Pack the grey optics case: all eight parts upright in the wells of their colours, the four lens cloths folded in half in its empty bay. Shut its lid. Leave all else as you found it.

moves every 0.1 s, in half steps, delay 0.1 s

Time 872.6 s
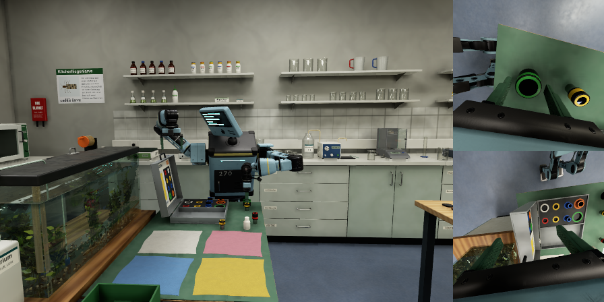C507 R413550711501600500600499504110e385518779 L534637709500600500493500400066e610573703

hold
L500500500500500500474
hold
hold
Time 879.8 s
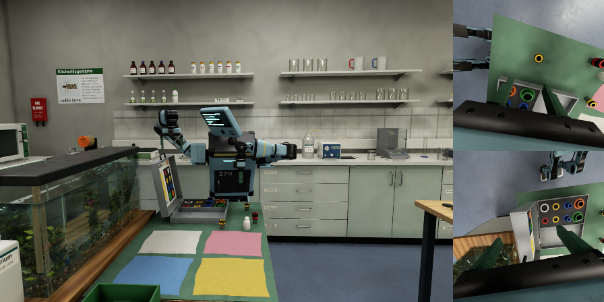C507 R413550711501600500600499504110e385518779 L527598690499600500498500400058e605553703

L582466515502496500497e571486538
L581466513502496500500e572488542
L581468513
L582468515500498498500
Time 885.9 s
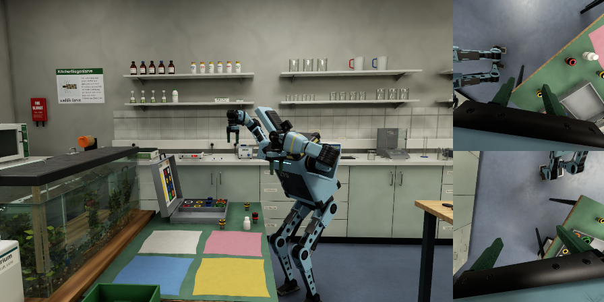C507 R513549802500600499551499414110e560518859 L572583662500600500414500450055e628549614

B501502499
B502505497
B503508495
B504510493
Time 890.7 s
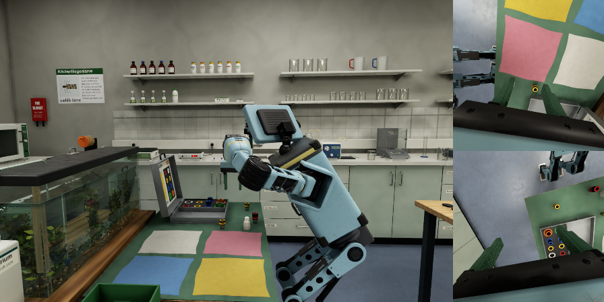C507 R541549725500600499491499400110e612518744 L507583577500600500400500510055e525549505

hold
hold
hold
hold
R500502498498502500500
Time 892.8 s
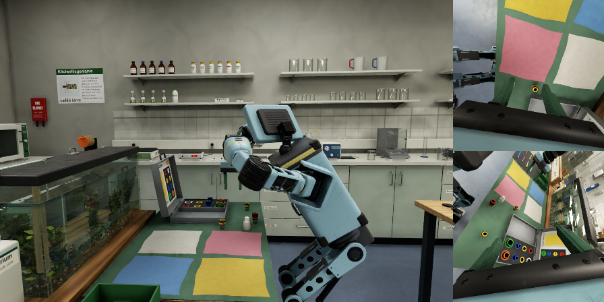C507 R524537697458546422437423488110e618537755 L508582577500600500400500510055e525549505

R467434487415534473500
R464430497409530468500e494550521
R463432509406526462500e490552521
R460438521404522454500e488550519
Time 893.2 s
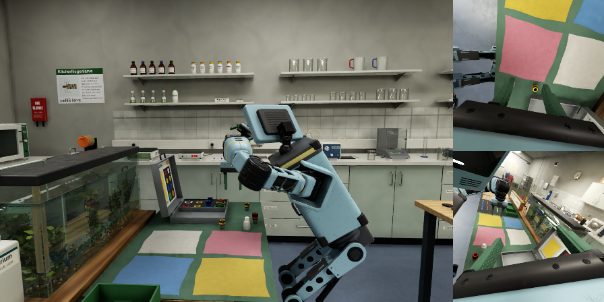C507 R516523697445503417425455548110e617547759 L508583577500600500400500510055e525549505

R457448532401518450500e485548517
R451462540399514446500e481546516
R447478543399508442500e477542514
R443498543400504438500e471540512
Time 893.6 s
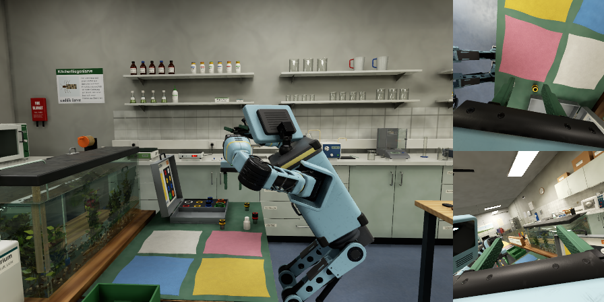C507 R506514705430471434428533561110e613556763 L508583577500600500400500510055e525549505

R441518539400502436500e469544513
R441534533402500432500
R442554521406498430500
R445574509408498430500
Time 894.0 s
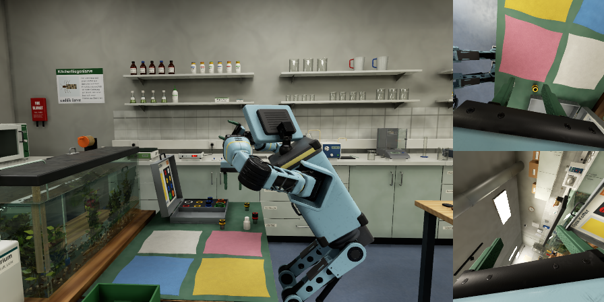C507 R493522712414471458464592511110e606564765 L508583577500600500400500510055e525549505

R451590494412498427500
R458604479417498425500
R469616463425498422500e448524500
R481622447433500421500e446518499 Le502498500
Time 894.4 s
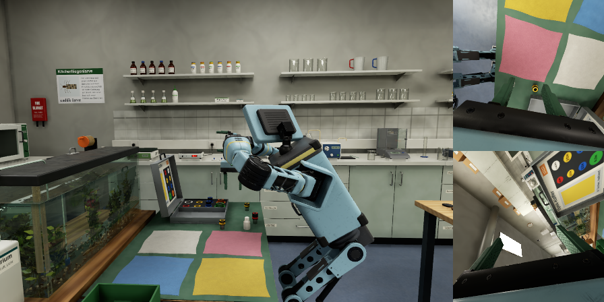C507 R484544707406500466518585451110e596570766 L508582577500600500400500510055e525549505

R495626438441504421500e444510499
R510624433451506420500e446506497
R528620431461506419500e443504493
R541612434471510422500e445498493
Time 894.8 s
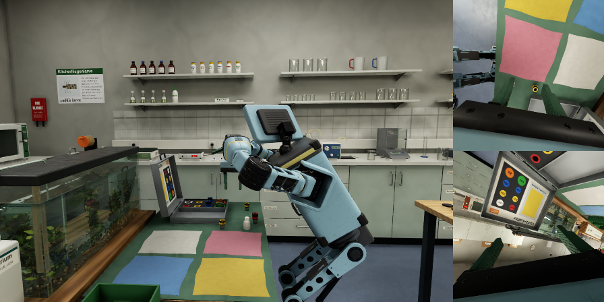C507 R486571692417542462554538424110e584572764 L508583577500600500400500510055e525549505

R553604441480512427500e447494488
R562594453488514431500e451494488
R569584462496514434500e453492488
R572572472503514440500e457482486
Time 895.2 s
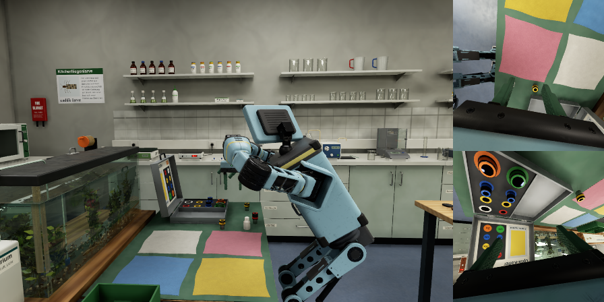C507 R499592681445575464555500416110e573571762 L508583577500600500400500510055e525549505

R573562482509516445500e459480485
R572552492514516451500e463486487
R566540500517514458500e467488487
R561532505517512462500e471482488
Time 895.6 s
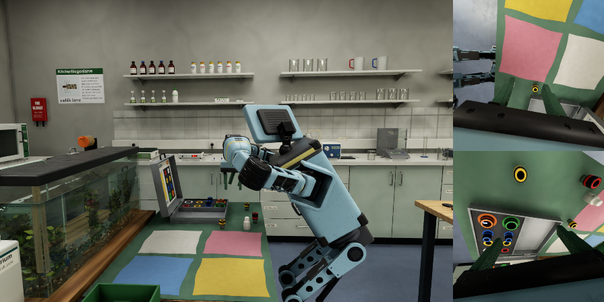C507 R515604679473593477542490410110e566567759 L508583577500600500400500510055e525549505

R557526509517512466500e475484488
R549518512518512472500e477488490
R541512513518510478500e481486490 Le500500500
R533510511517508483500e485484493
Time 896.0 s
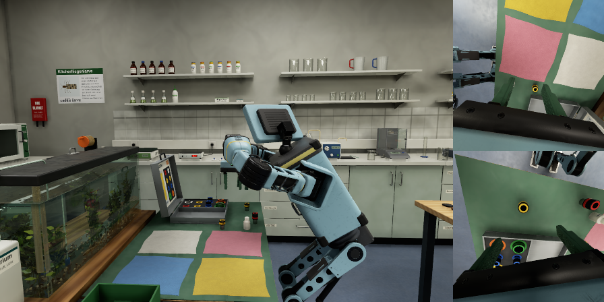C507 R526608682492599492532495405110e561564757 L508583577500600500400500510055e525549505

R527506510513506487500e487492493
R519502508509504491500e492496495
R513502507505502494500e496496496
R506500503504502496500
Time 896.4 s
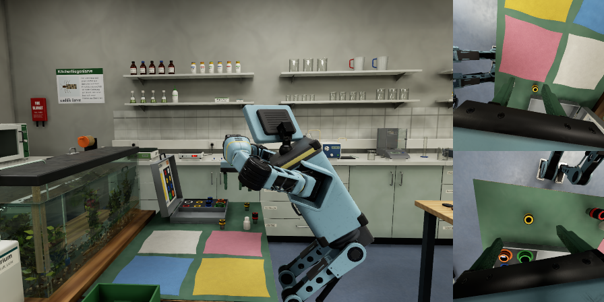C507 R531609683499600499528500404110e559562755 L508583577500600500400500510055e525549505

hold
hold
hold
R500508498500500500493
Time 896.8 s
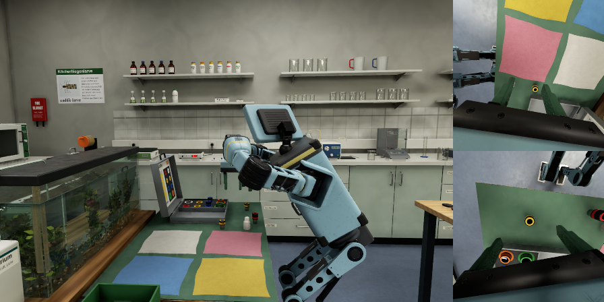C507 R531609684500600500528500404110e559562755 L508583577500600500400500510055e525549505

R500520498500500500475
R500534498
R500546498500498500477
R500554496
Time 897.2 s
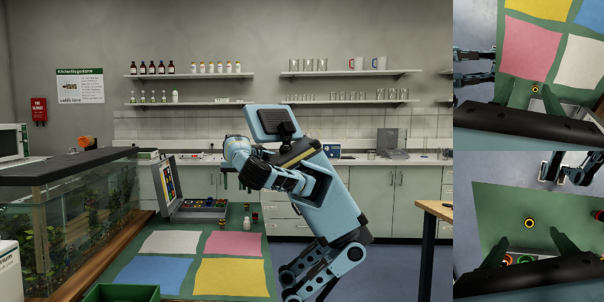C507 R531616683500600500528500404071e558565755 L508583577500600500400500510055e525549505

R500556496498500500485
R500552496
R500546498500500502497
R500540498
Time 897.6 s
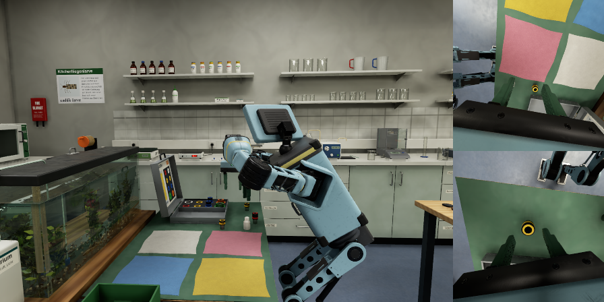C507 R531627682500600500528500404053e558571755 L508583577500600500400500510055e525549505

R500536500500500500500e498508498
R500530500e500504502
R500524500e500510500
R500518500
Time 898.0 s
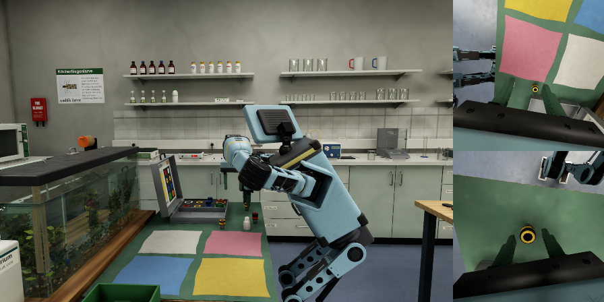C507 R531634682500600500528500404053e557573755 L508582577500600500400500510055e525549505

R500512500500500500497
hold
hold
R500500500500500500473
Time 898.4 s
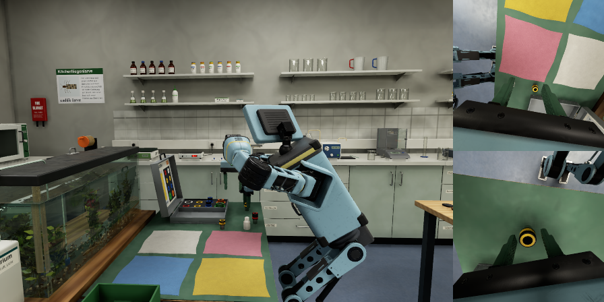C507 R531636682500600500528500404050e557574755 L508583577500600500400500510055e525549505

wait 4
R500500500500500500492
hold
hold
R500492500
R500480500
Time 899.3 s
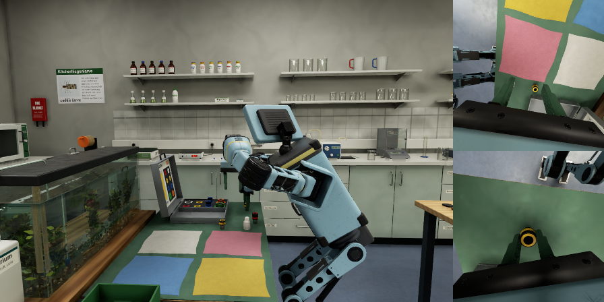C507 R531636682500600500528500404030e557574755 L508583577500600500400500510055e525549505

R500462502
R500444500
R494432502
R484428505500502500500
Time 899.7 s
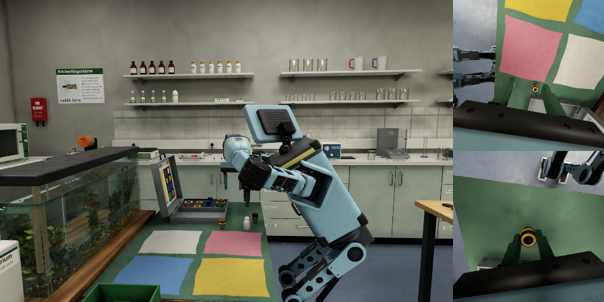C507 R531626682500600500528500404030e558569755 L508583577500600500400500510055e525549505

R463442511500506500500
R443460517500508500500e492480495
R430480522500508500500e487488491
R422494525500510500500e483494489
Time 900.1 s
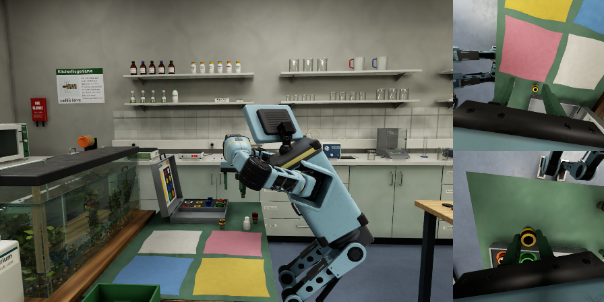C507 R521615685500600500524500403030e556565754 L508583577500600500400500510055e525549505

R422500525500510500500
R422500525500510502500
R422500523502510502500
R422500523502510500500
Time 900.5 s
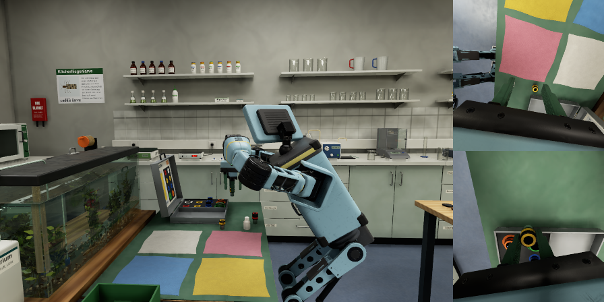C507 R504615691500600500516500401030e551565751 L508583577500600500400500510055e525549505

R422500523500510500500
R422500525500510502500
R424500525500510502500e472492476
R422500525500512502500 Le498502502
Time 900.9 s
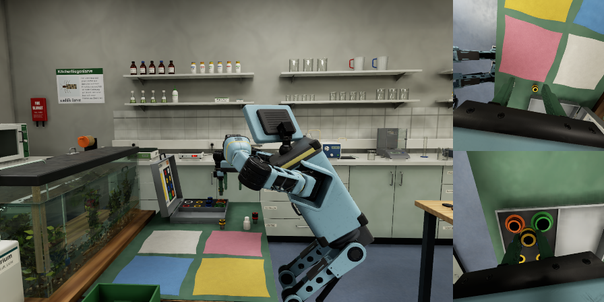C507 R487615696501600500509500400030e544565746 L508583577500600500400500510055e525549505

R422500523500512502500
R422502523500510500500
R422498525500510502500
R424502525500510502500e462496457
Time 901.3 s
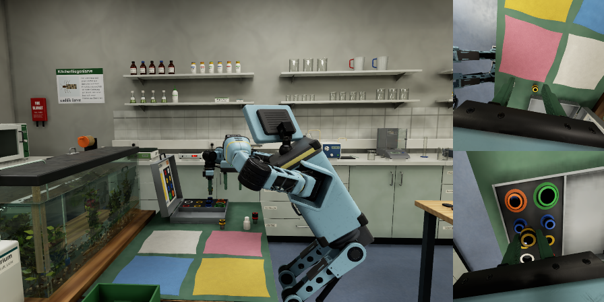C507 R470615701501600500500500400030e536566737 L508583577500600500400500510055e525549505

R431518520500508502500e464500457
R441534517500508502500
R463544511
R484544503
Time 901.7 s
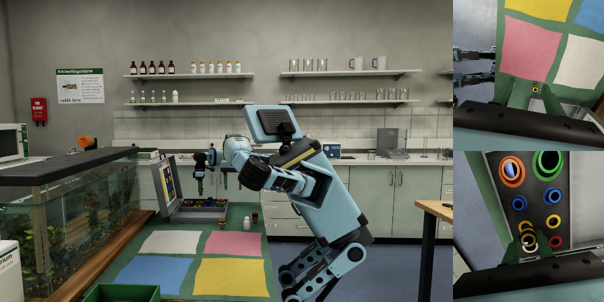C507 R456620705500600499494499400030e529568729 L508583577500600500400500510055e525549505

R496536500
R500522500
hold
hold
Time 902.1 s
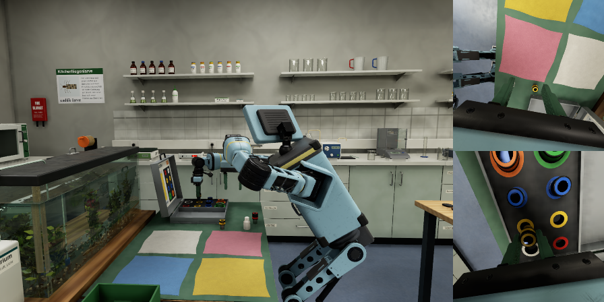C507 R455627706500600500494500400030e529571729 L508583577500600500400500510055e525549505

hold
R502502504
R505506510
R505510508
